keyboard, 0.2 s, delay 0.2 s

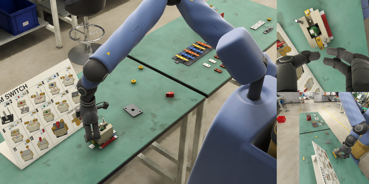R -206 1163 1193, -5 100 4, 37 5 -93, 10, tips 0 -18 159, 15 18 161, -15 11 159. Base. Camera 1236, 0 62 79, 100 0 0

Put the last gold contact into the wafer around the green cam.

> d2 r27 w18 e1 z7 index 0 0 -1
